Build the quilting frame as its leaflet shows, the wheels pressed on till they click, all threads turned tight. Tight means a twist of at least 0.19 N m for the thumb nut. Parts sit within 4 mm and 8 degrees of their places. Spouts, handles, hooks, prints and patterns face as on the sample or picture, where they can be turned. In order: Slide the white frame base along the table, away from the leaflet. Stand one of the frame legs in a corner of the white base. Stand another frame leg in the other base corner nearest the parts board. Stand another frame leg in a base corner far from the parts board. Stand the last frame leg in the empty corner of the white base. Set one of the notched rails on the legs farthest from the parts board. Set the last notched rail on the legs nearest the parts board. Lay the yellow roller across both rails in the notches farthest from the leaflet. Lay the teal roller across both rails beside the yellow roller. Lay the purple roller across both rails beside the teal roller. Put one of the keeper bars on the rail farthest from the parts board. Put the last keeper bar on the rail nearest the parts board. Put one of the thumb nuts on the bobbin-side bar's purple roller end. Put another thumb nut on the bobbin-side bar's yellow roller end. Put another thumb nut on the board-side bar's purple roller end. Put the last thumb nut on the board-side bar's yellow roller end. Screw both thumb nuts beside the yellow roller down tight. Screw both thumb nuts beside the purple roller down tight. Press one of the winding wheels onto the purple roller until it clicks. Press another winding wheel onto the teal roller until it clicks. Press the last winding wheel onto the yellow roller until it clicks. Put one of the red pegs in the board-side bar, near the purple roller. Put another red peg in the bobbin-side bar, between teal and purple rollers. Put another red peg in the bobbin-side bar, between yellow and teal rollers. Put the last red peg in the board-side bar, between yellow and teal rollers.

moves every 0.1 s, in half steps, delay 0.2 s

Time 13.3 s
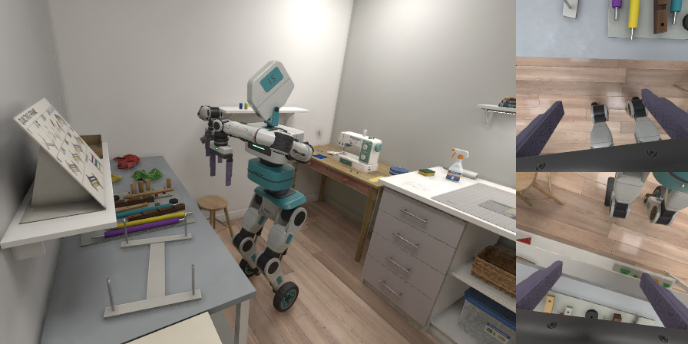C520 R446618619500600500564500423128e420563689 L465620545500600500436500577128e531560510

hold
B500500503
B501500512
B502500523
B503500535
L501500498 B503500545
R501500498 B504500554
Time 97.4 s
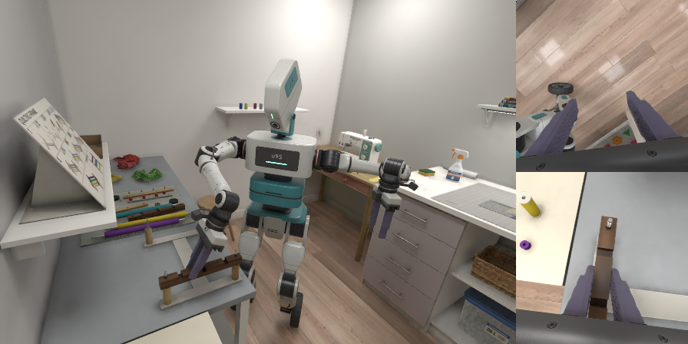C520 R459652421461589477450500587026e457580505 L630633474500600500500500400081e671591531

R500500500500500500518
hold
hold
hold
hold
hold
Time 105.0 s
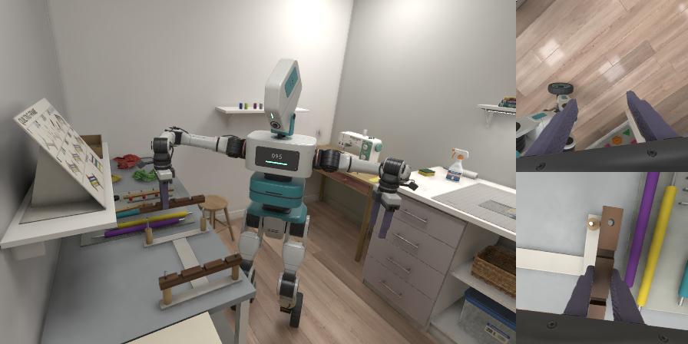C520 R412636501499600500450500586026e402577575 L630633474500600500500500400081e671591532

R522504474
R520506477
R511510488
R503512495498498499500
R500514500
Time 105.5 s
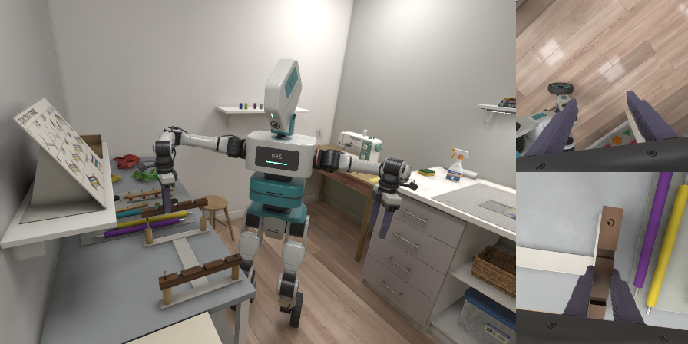C520 R417638495500600500450500586026e402576569 L630633474500600500500500400081e671591532

R499512502
R500508500
R500504500
hold
hold
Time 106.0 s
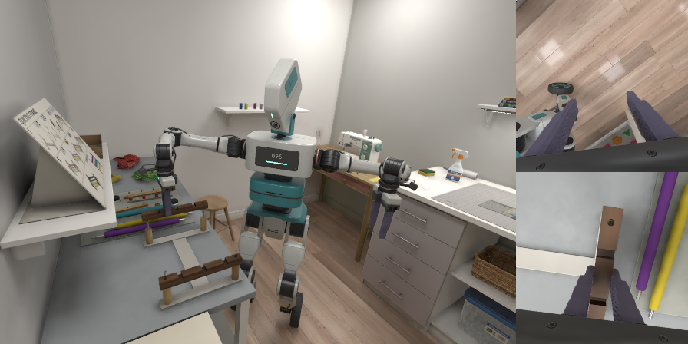C520 R417641495501600500449501586026e402577569 L630633474500600500500500400081e671591532

R500506500
R500512500500502500500
R502516501
R502514501
R500508500
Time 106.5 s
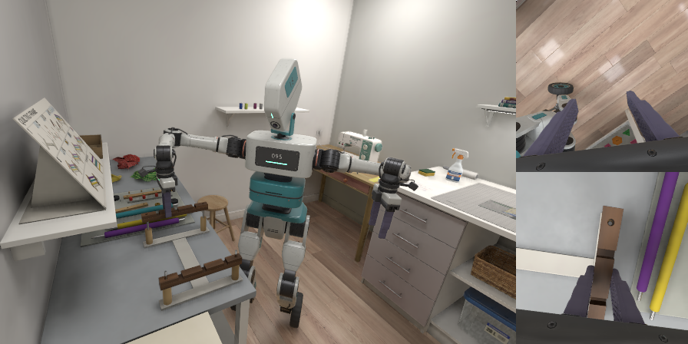C520 R417643495500600499450501586026e402577569 L630633474500600500500500400081e671591532

hold
hold
hold
R500514500
R500528500
R500532500
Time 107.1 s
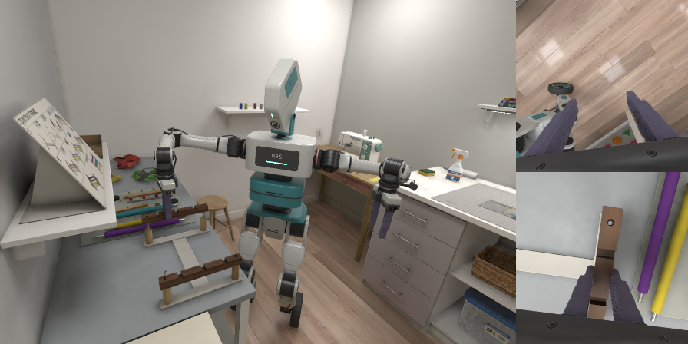C520 R417644495500600499450501586026e402578569 L630633474500600500500500400081e671591532

R501528498
R500524500
R500518500
hold
hold
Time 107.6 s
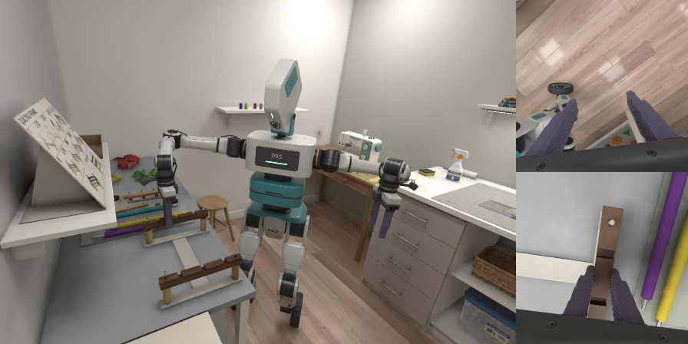C520 R417652495500600499450501586026e402580569 L630633474500600500500500400081e671591532

R500502500502500501518
hold
hold
hold
hold
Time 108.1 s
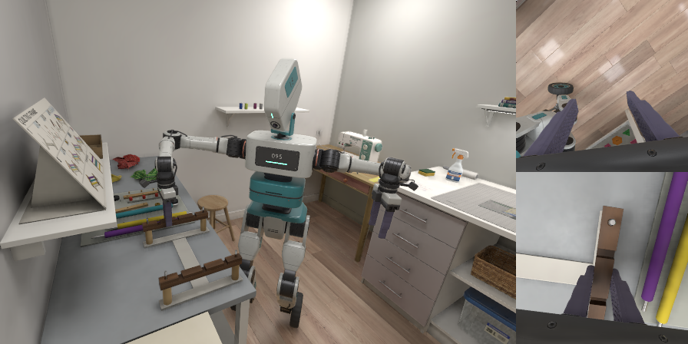C520 R417653495500600500450500586032e402580568 L630633474500600500500500400081e671591532

hold
R500472500
R498446506e501482510
R489446538498500499500
R476464571499500497500
R468494590
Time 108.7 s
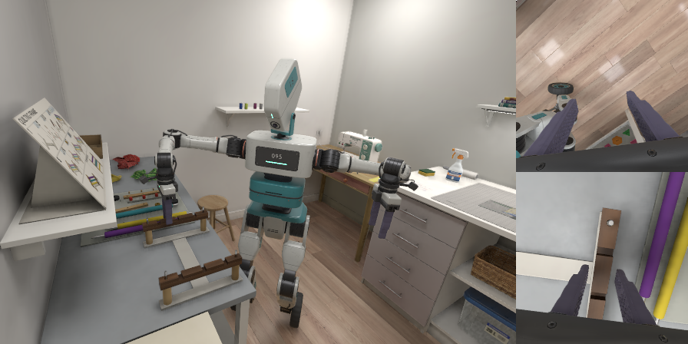C520 R417647495500600500450500586044e402578569 L630633474500600500500500400081e671591532

R468522594
R469540592
R469550585
R473558576502502501500
R478560565
